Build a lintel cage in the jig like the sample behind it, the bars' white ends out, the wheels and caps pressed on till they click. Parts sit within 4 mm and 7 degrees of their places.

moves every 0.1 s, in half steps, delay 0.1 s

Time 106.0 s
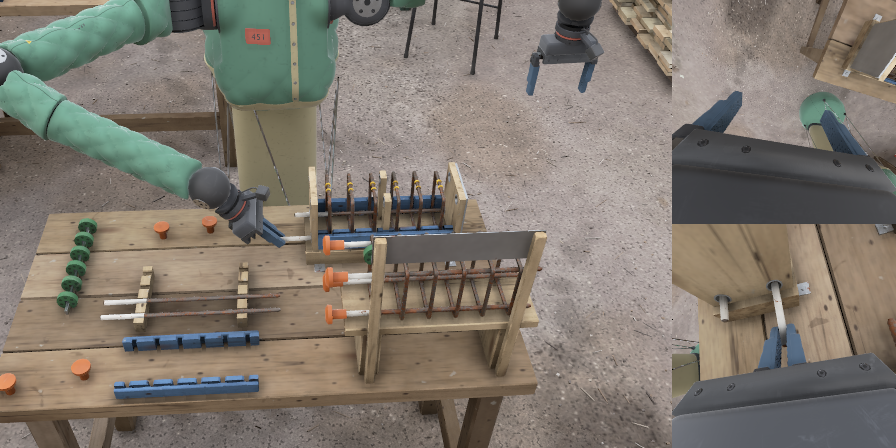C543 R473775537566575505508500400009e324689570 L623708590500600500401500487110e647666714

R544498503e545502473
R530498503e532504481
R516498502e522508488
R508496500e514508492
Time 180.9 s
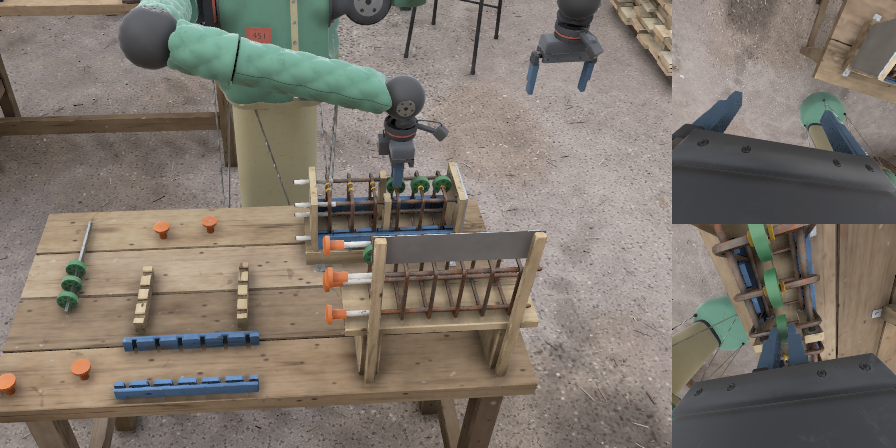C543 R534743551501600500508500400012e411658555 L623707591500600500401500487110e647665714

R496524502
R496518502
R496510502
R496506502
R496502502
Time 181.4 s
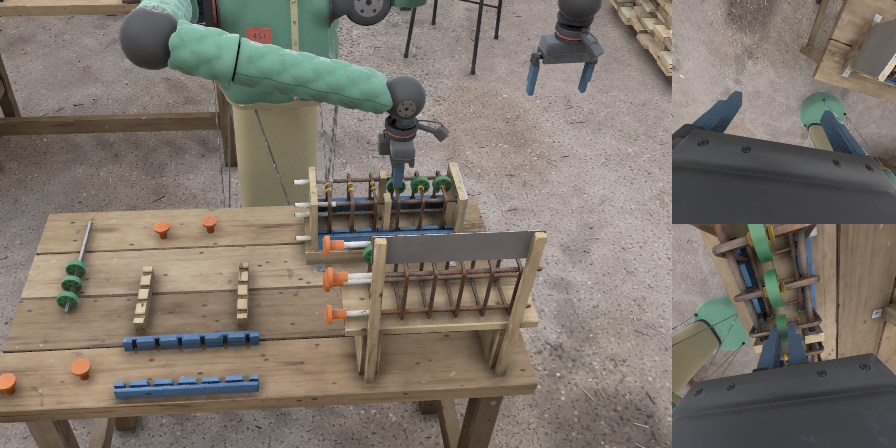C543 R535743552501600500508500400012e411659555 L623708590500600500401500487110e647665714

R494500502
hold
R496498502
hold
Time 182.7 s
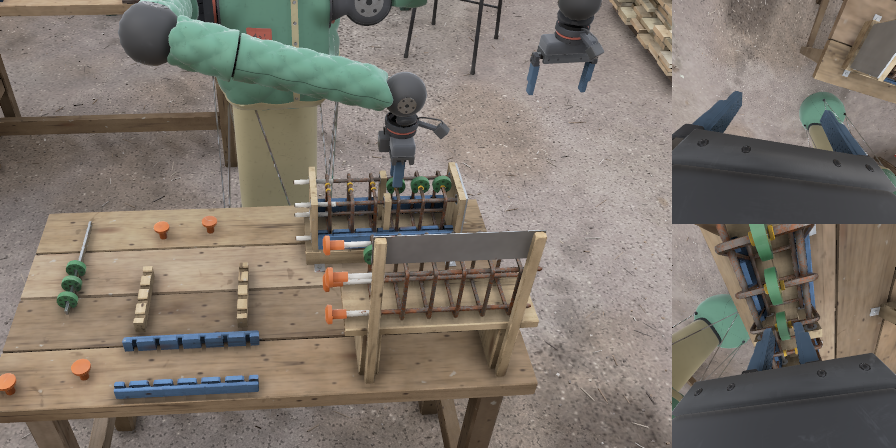C543 R534741551500600500508500400029e411656556 L623707590500600500401500487110e647665714

R436460497
R416472496
R404482494
R398488492e414498504
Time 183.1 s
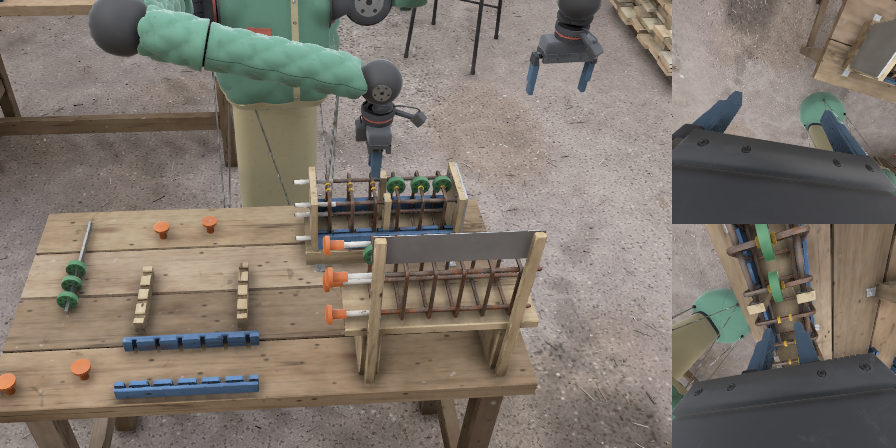C543 R519734550500600500508500400029e397652557 L623707590500600500401500487110e647665714

R394492492e410498508
R394494494e410504510
R392496494e406512512
R394496492e410512516
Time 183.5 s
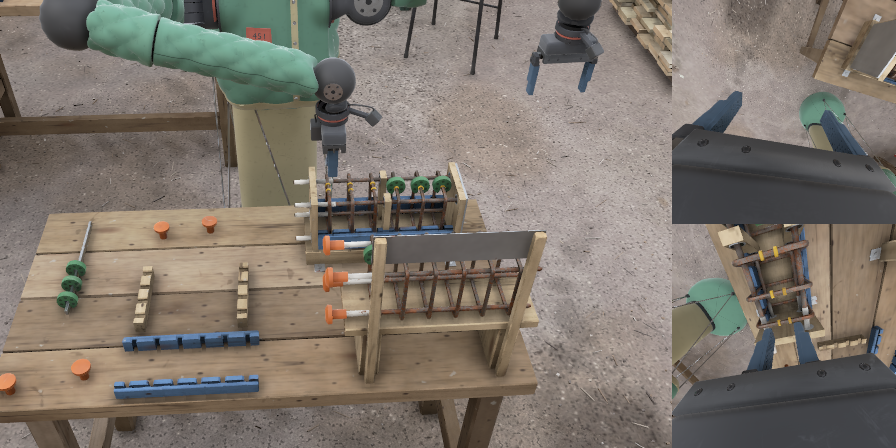C543 R496733548500600500508500400029e375651559 L623707590500600500401500487110e647665714

R392498490500500500504e408512520
R394500490e414516522
R394504488e414518526
R396508486e417522528
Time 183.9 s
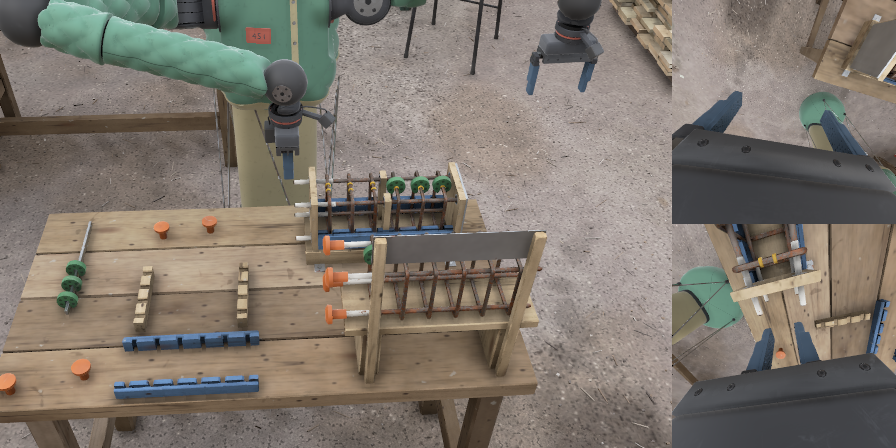C543 R473733546501600500508500400033e352653565 L623707590500600500401500487110e647665714

R394512484e417526530
R396514482e425528530
R396518480e423530534
R398520478e431532533
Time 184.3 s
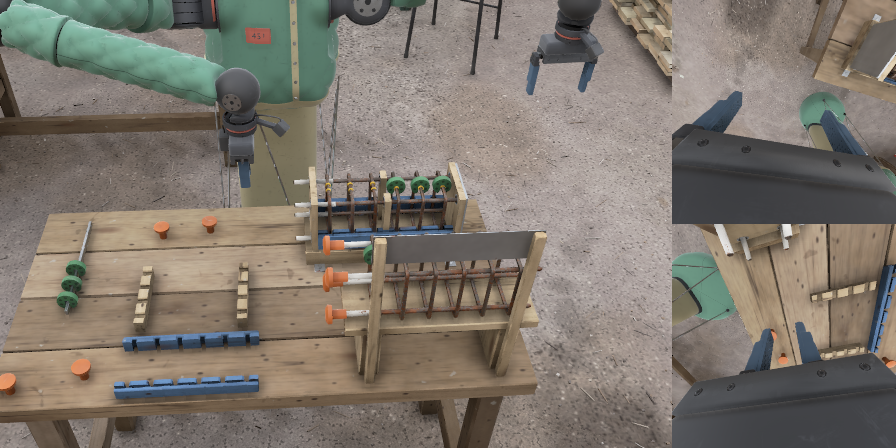C543 R450736542500600500508500400033e332657573 L623707590500600500401500487110e647666714

R398522478e433532535
R398522478e435534537
R400524478e439530539
R400522478
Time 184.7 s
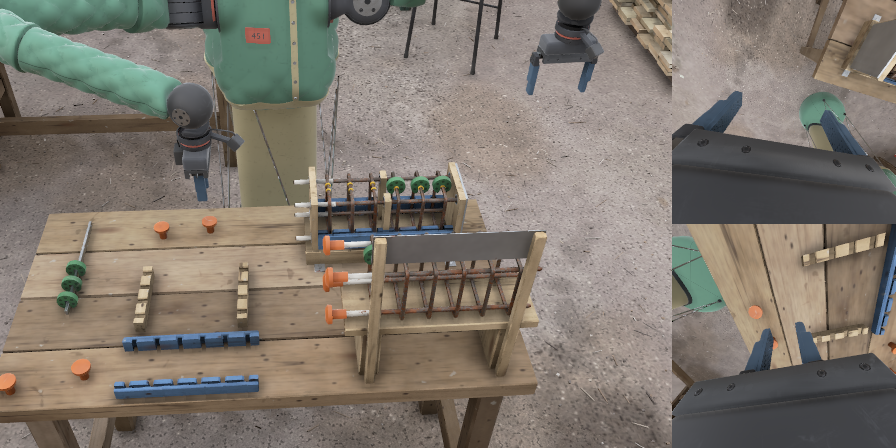C543 R428742537500600500508500400033e314664583 L623707590500600500401500487110e647666714

R398522476
R400524476500500502500
R402522476e457526539
R400522476e459522541
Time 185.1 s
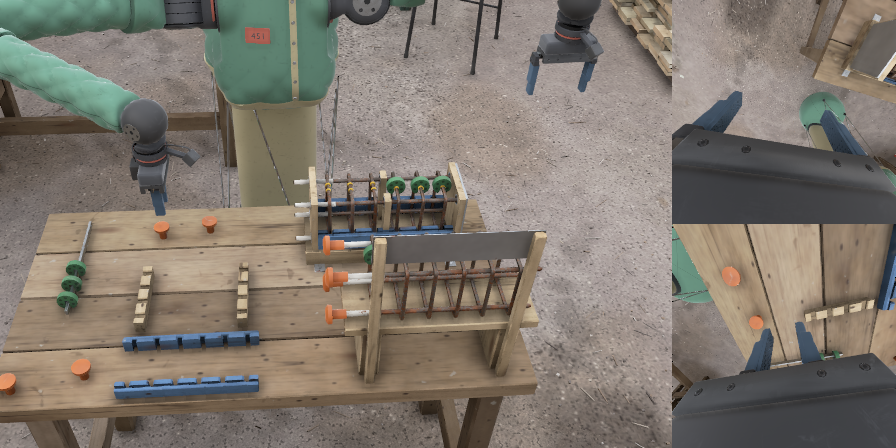C543 R406748531500600500508500400033e300672594 L623707590500600500401500487110e647666714

R402522478e459528541
R398524476e463530539
R400526478e467530537
R404528480e473526533
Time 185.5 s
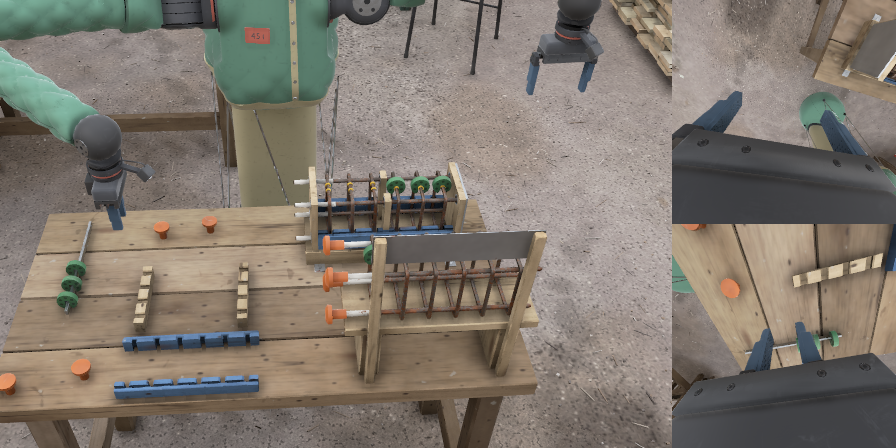C543 R384753525500600500508500400033e289678605 L623707590500600500401500487110e647666714

R412532482e477526528
R424534485e482520522
R434536489
R448534493
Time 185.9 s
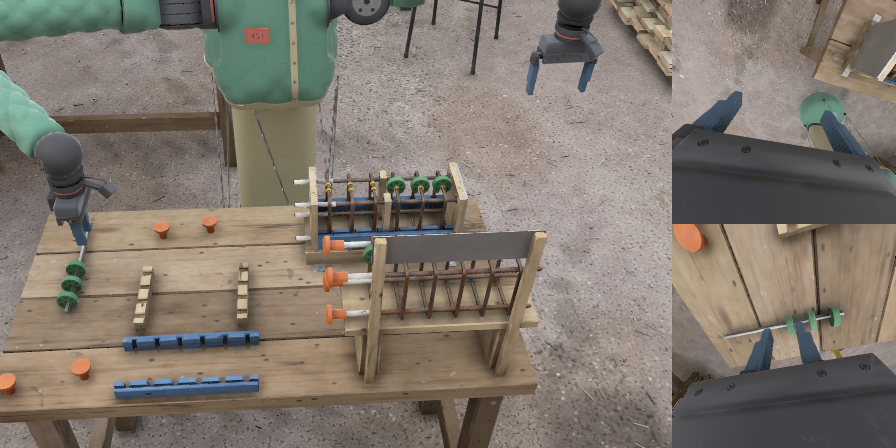C543 R365761521500600500508500400033e282683613 L623707590500600500401500487110e647666714

R462530497
R476522498
R486512500
R492504500
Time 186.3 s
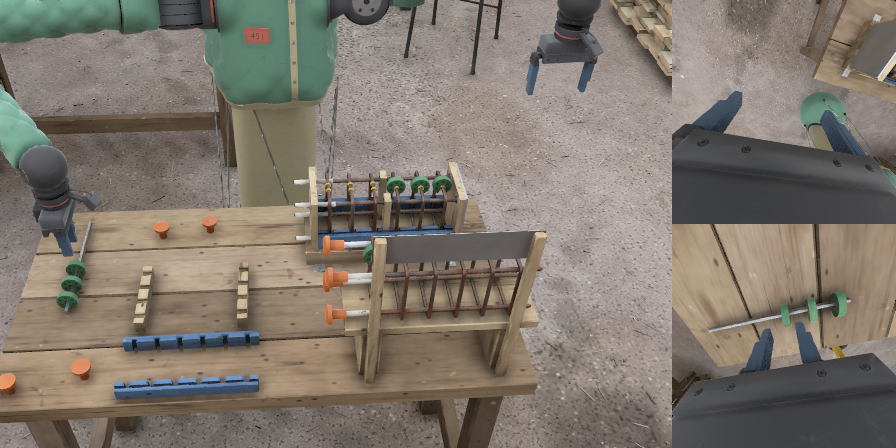C543 R358767520500600500508500400033e280687617 L623707590500600500401500487110e647666714

R496500500
hold
R500498502
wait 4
R500498502
hold
hold
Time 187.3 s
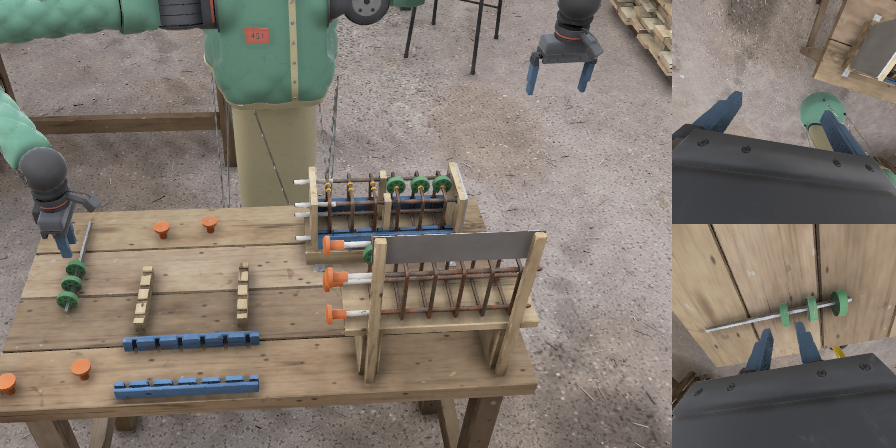C543 R358768520500600500508500400033e280687617 L623707590500600500401500487110e647666714

hold
R500508502
R500518500
R500526500500502500500
R498530500
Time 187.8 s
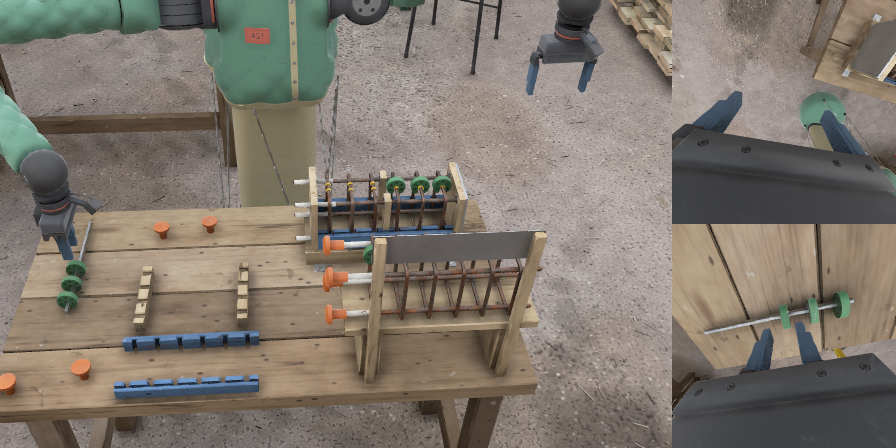C543 R358770520500600500508500400033e280688616 L623707590500600500401500487110e647666714

R498534500
R500532500
R500524502e510500484
R500516502
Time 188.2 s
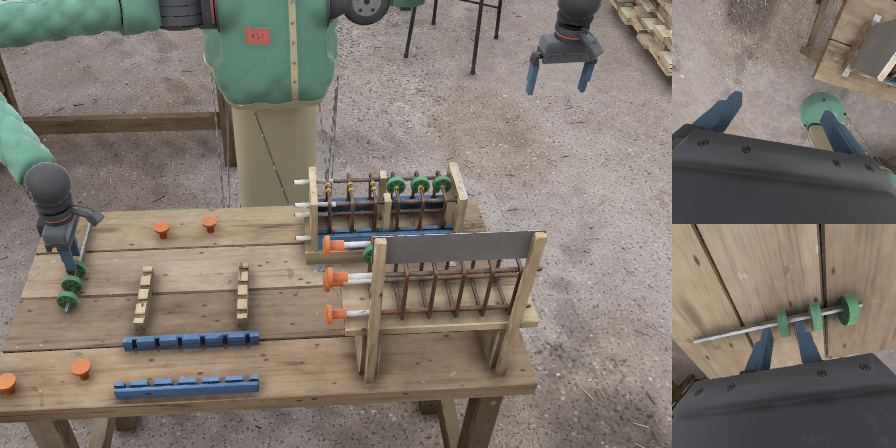C543 R358777520500600500507500400033e281690615 L623707590500600500401500487110e647666714

R500508502
hold
hold
R498498500500500500468
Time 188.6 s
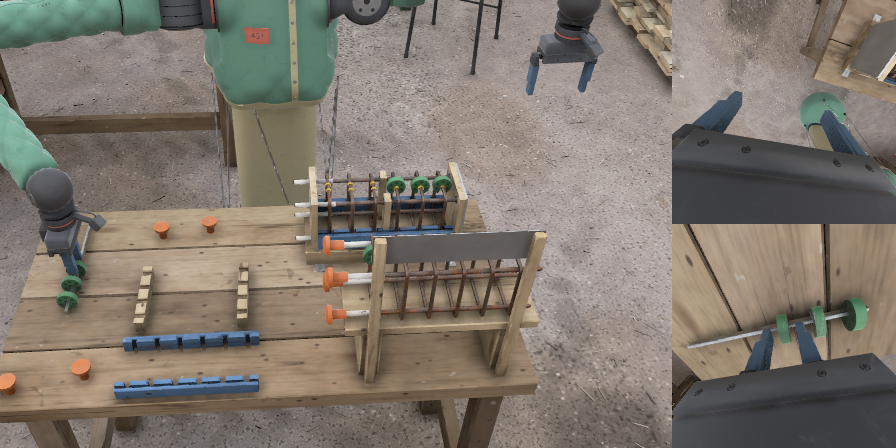C543 R358780520500600500507500400033e281689614 L623707590500600500401500487110e647666714

hold
hold
hold
hold
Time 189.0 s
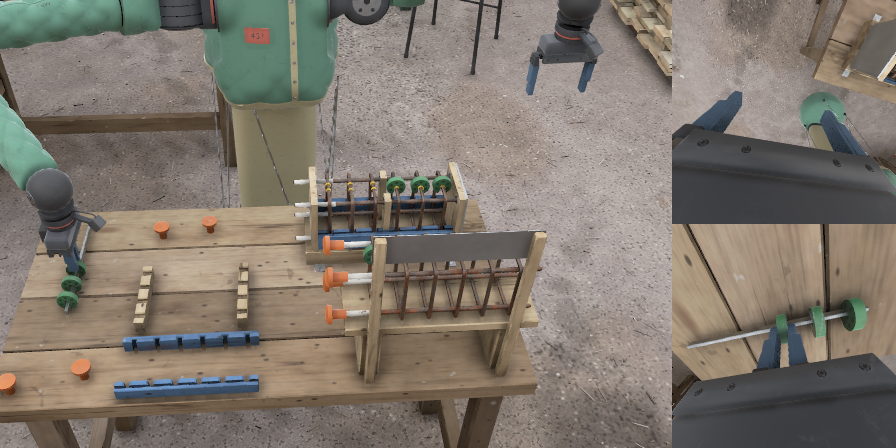C543 R358780519499600500507500400012e281689614 L623707590500600500401500487110e647666714

hold
R500494502
R500482502
R502466504
R514450506
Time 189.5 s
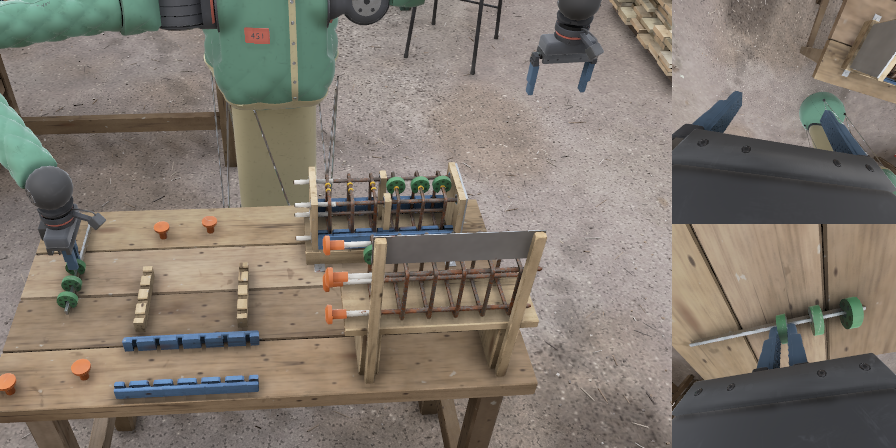C543 R358778519499600500507500400012e281689614 L623707590500600500401500487110e647666714

R528442509
R550442513e518476476
R570446517e525470465
R586452520e533470455
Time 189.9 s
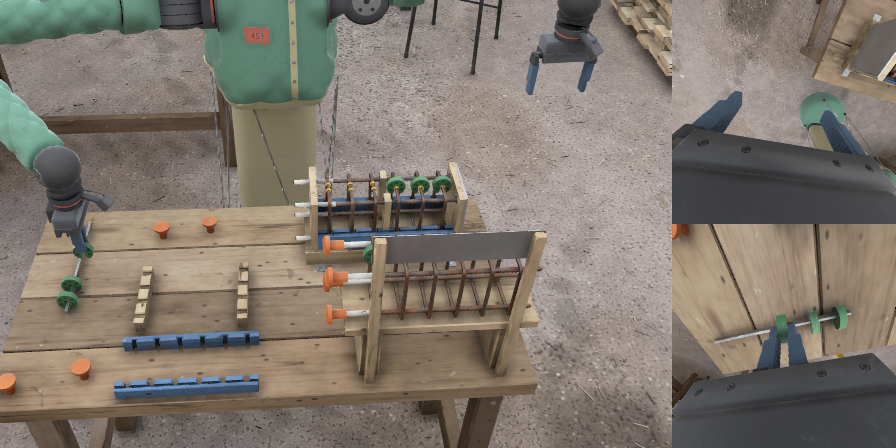C543 R367766522499600500507500400012e282686613 L623707590500600500401500487110e647666714

R592460522e537474451
R594462522e543470447
R598464524e545472445
R598464524e553472441
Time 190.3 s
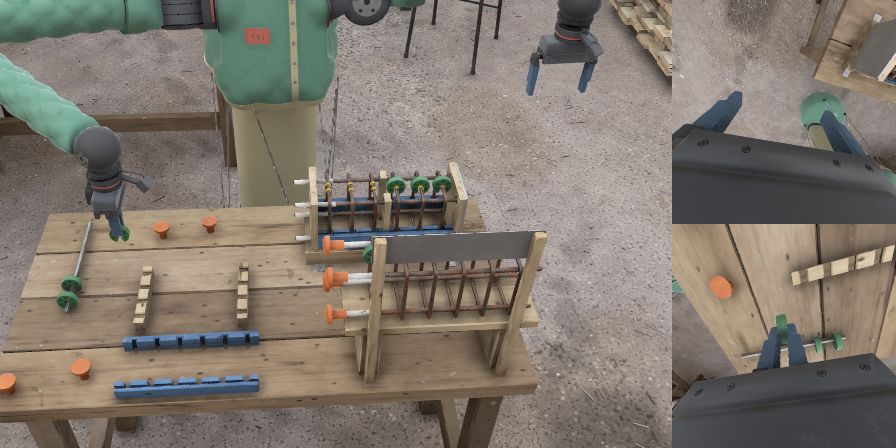C543 R388757526499600500507500400012e289679604 L623707590500600500401500487110e647666714

R596464524e555470443
R598462524e559468443
R594464524e561470445
R596466524e565470445
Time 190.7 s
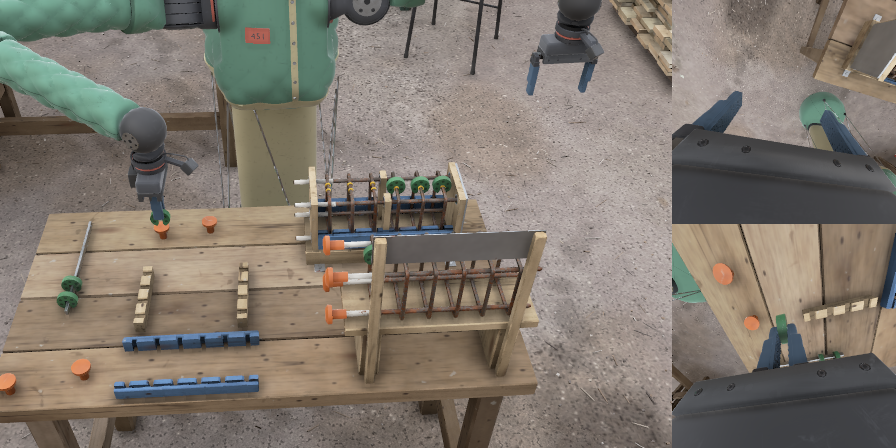C543 R410750531499600500507500400012e300672593 L623707590500600500401500487110e647666714

R598464524e569470445
R596462524e573470447
R596464524e577470448
R596464524e579472450
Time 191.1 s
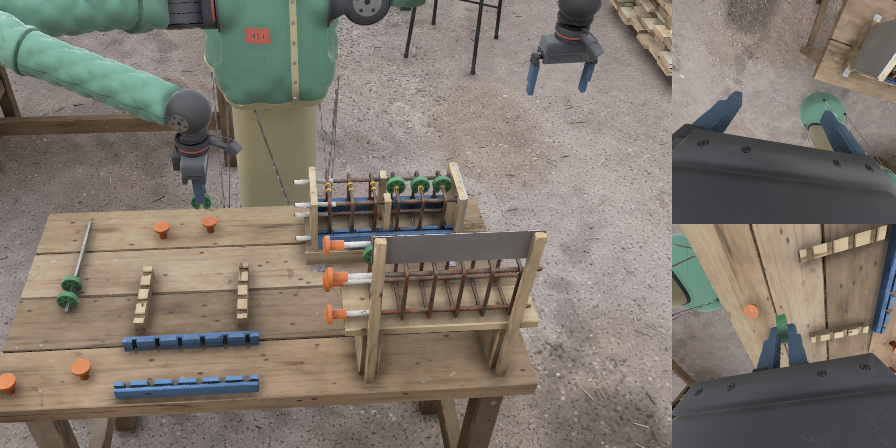C543 R432742536499600500507500400012e314665582 L623707590500600500401500487110e647666714

R596464524e583472452
R598466524e587470454
R598470522e591476456
R600472520e597480456
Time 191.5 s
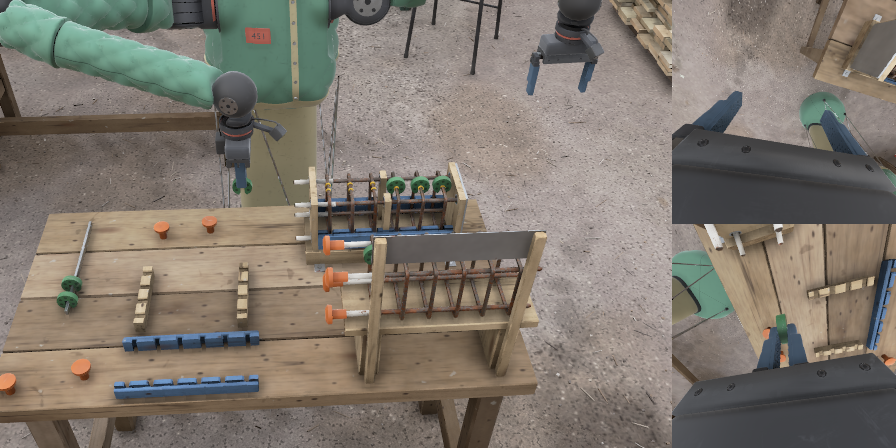C543 R454735541499600500507500400012e331657573 L623707590500600500401500487110e647666714

R600478520e597484460
R600484518e601488462
R602488516e603492464
R604490516e607494468
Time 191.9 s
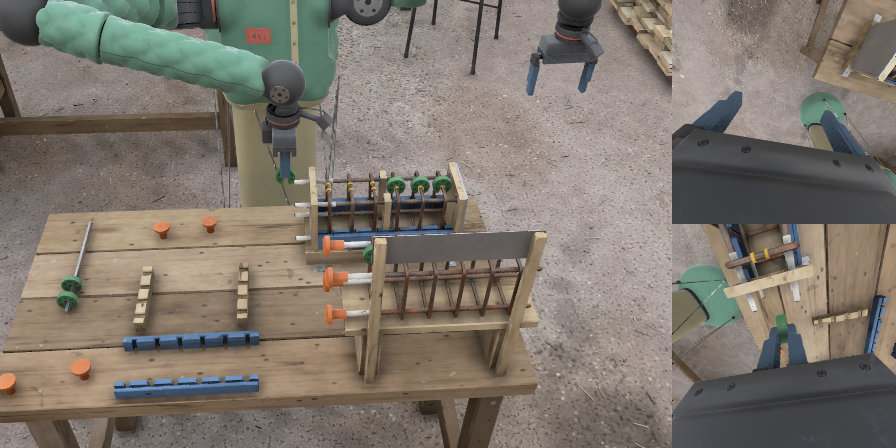C543 R477731544499600500507500400012e352652565 L623707590500600500401500487110e647666714

R604494516e609498472
R604496514e612502474
R602496512e610504478
R598498512e606506484
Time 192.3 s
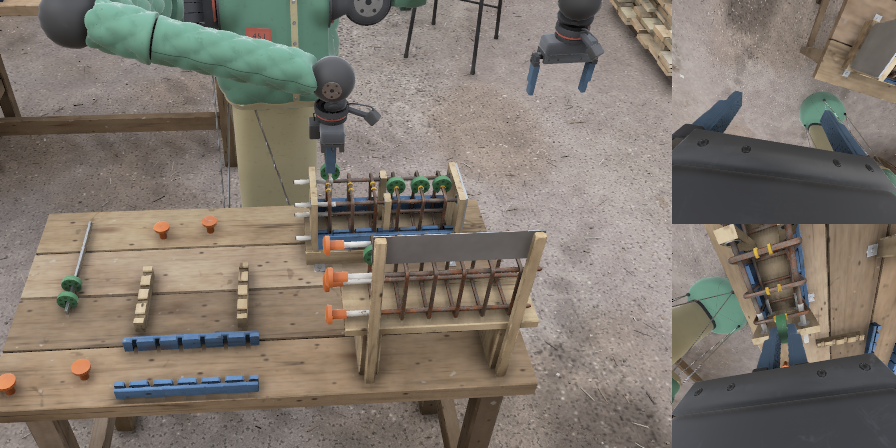C543 R501731547499600500507501400012e374650560 L623707590500600500401500487110e647665714

R588500512
R570506511
R548514507
R526516505
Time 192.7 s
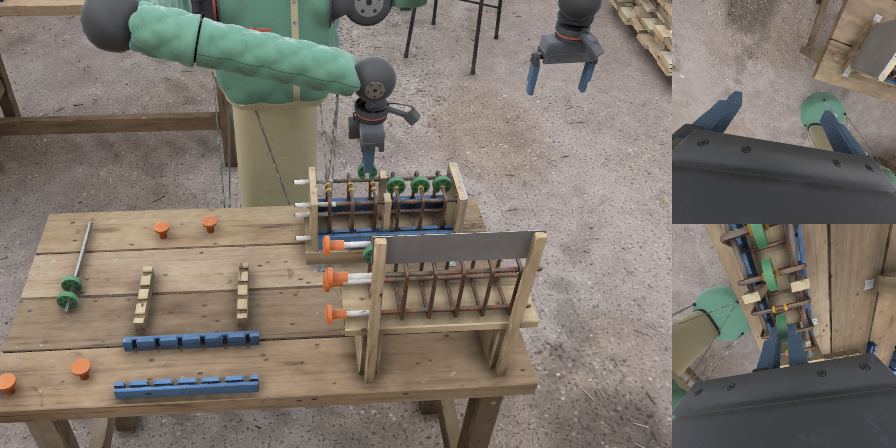C543 R519732549499600500507500400012e394651557 L623708590500600500401500487110e647665714

R514514504
R506508502
R500504502
hold
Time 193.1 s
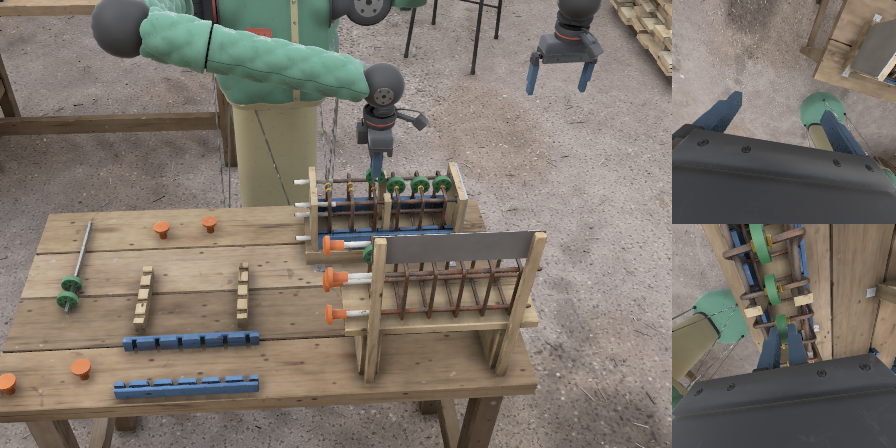C543 R522735549499600500507500400012e399653557 L623707590500600500401500487110e647665714

hold
R498498502
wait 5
R494496502
hold
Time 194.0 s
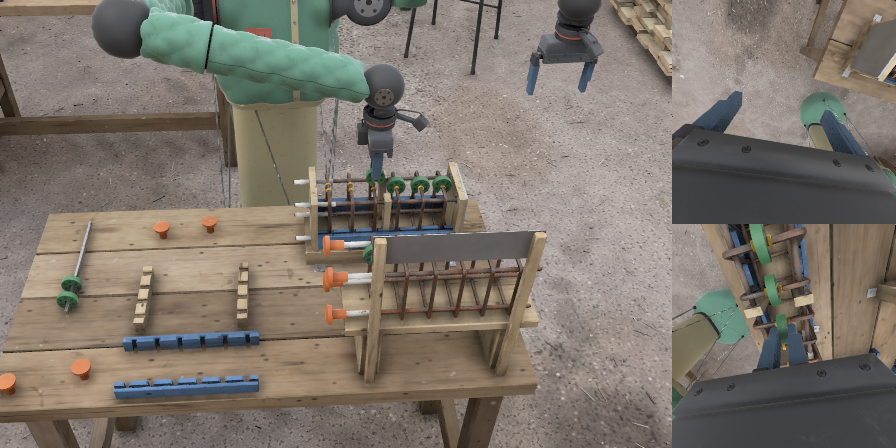C543 R523736550499600500507500400012e399653556 L623707590500600500401500487110e647665714

hold
hold
R496504504
R494512504
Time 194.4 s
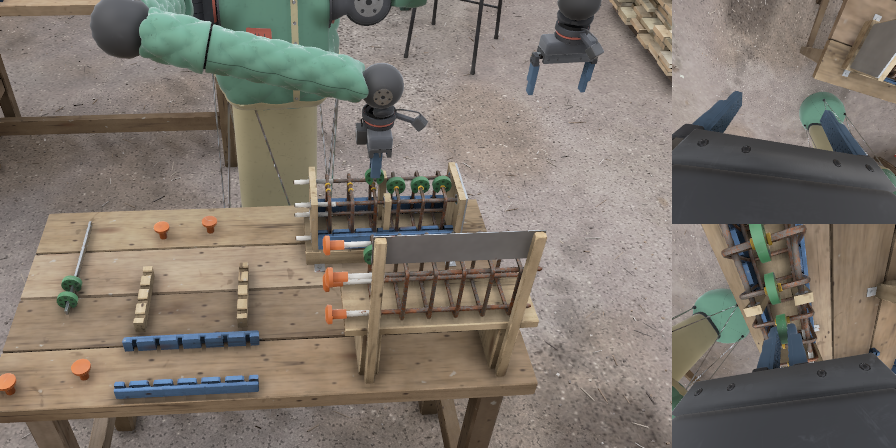C543 R522736550499600500507500400012e398653556 L623707590500600500401500487110e647665714

R494518504500498498500
R496520504
R496516504
R498510502
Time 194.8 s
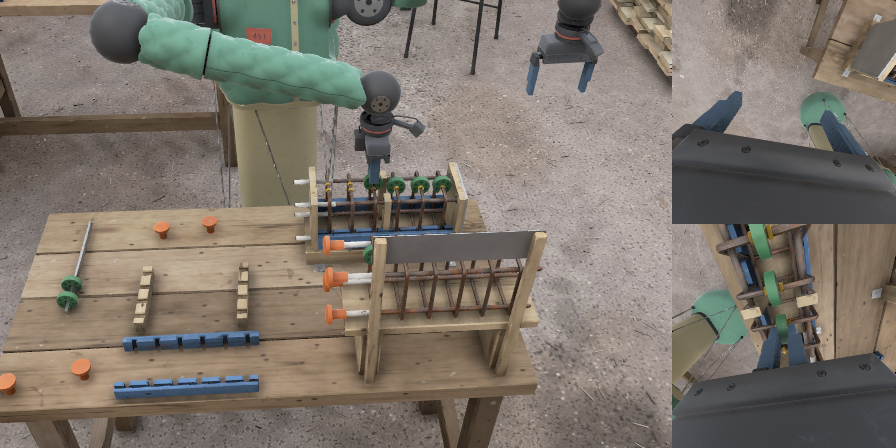C543 R521740550500600500508500400012e398655556 L623707590500600500401500487110e647665714

R498504502
hold
hold
R502502502
R506508504
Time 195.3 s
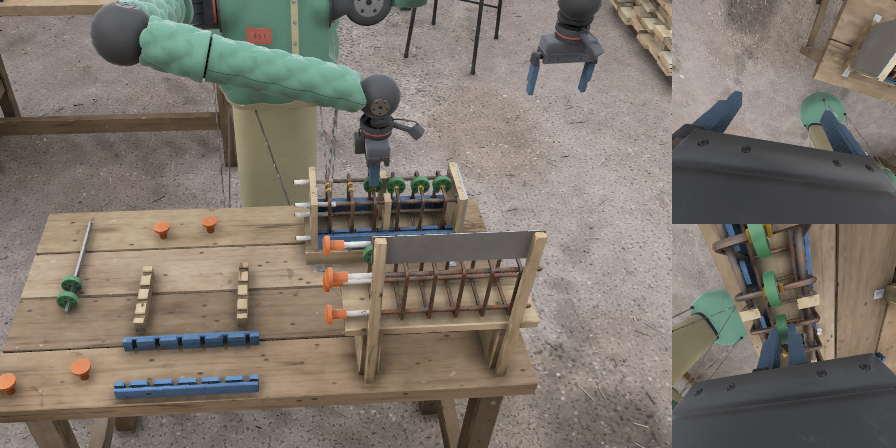C543 R521742550500600500508500400012e398656555 L623707590500600500401500487110e647665714

R506514504
R504518502
R502520502
R500524500e516516496
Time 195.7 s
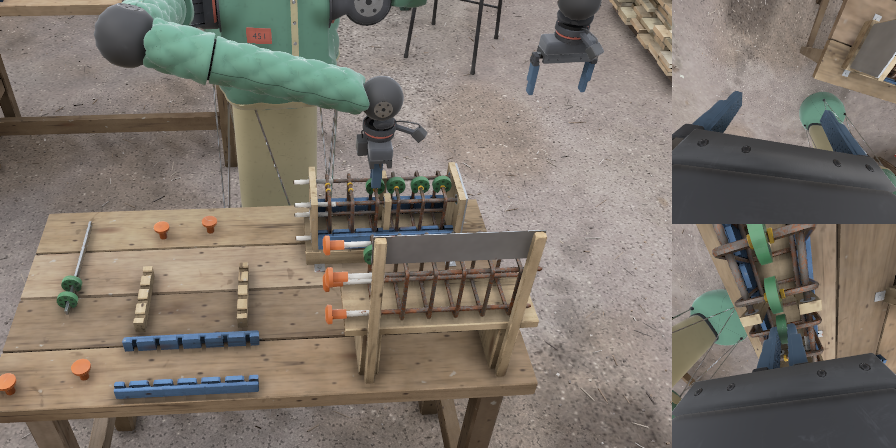C543 R523743550500600500508500400012e400657555 L623707590500600500401500487110e647665714

Re514516496
R500524502
hold
hold
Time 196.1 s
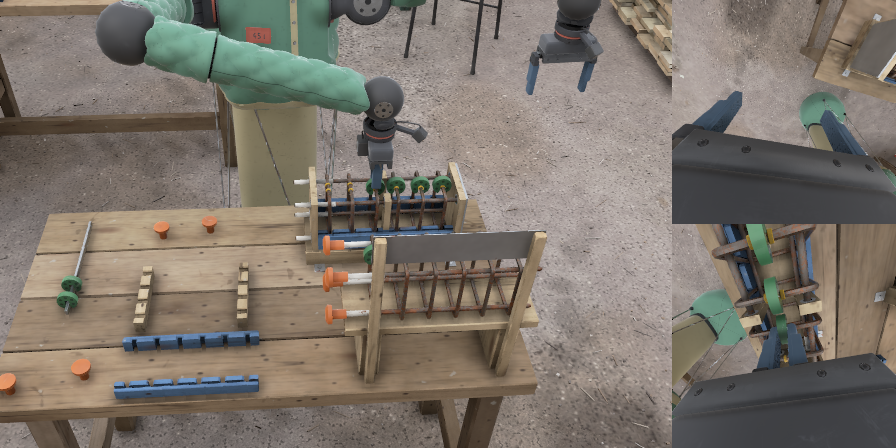C543 R523744550500600500508500400012e401657555 L623707590500600500401500487110e647665714

R498516502
R498510502
R498504502
R498500502
hold
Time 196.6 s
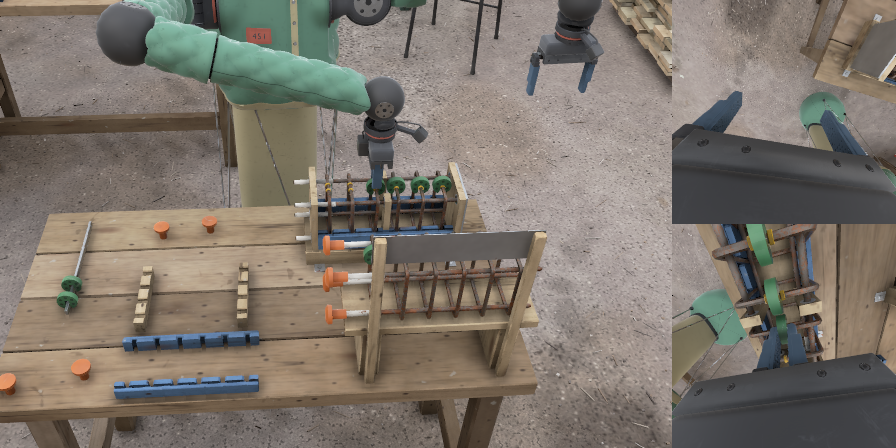C543 R523744550499600500508500400012e401657555 L623708590500600500401500487110e647665714

R498498502
hold
hold
R498498502500500498517
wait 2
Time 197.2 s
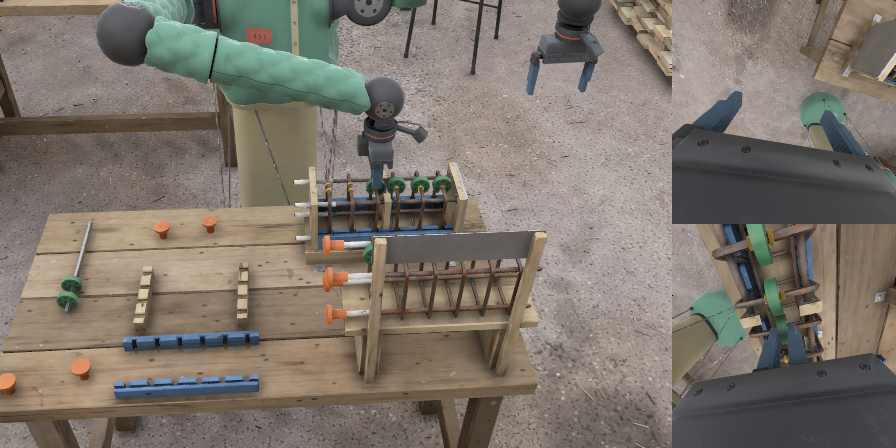C543 R523744550499600500508500400012e400656555 L623707590500600500401500487110e647665714

hold
hold
hold
R496488502
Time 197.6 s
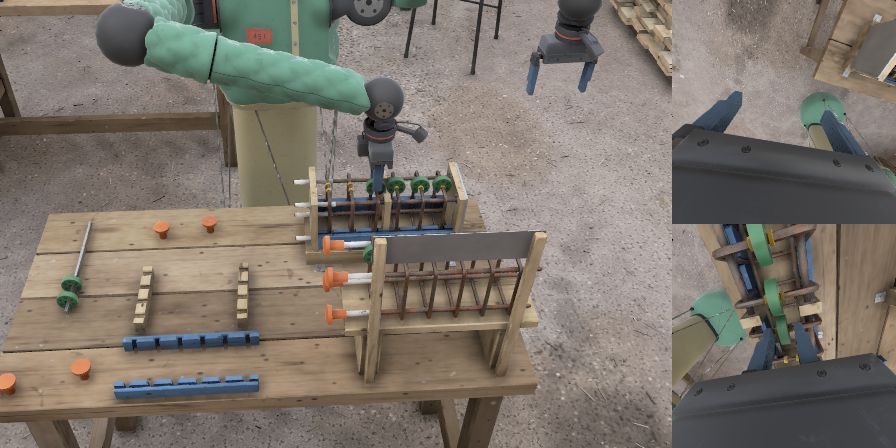C543 R523744550500600500508500400029e400656555 L623707590500600500401500487110e647665714

R494474502
R482464500
R460460499
R434464497
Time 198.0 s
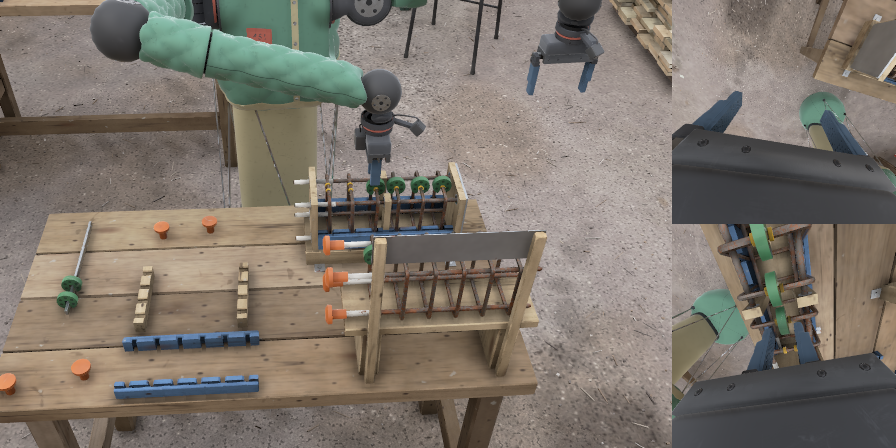C543 R521738550500600500508500400029e398654556 L623707590500600500401500487110e647665714

R414472496
R402482494e420498508
R398490494e416498512
R394494494e412504514
